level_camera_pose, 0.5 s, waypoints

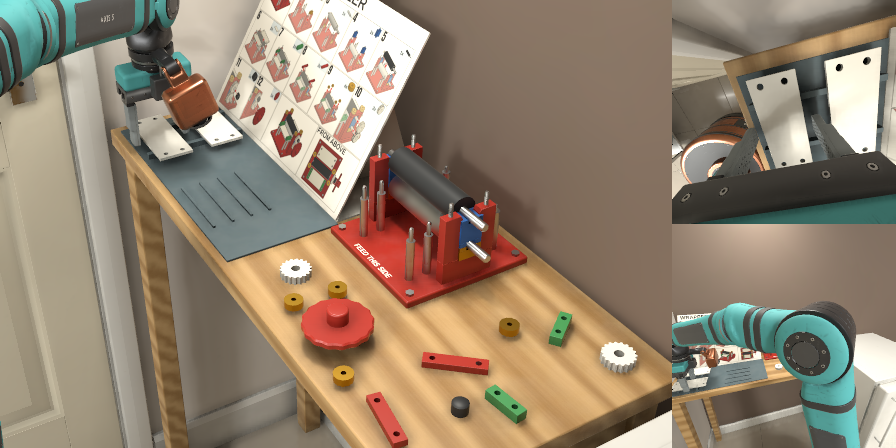R -288 813 1437, 0 100 0, 87 0 50, 73. Base. Camera 837, 0 57 82, 100 0 0
R428703609500600500587500550073 B500500500

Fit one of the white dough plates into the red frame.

R428703609500600500586500550044 B500499500
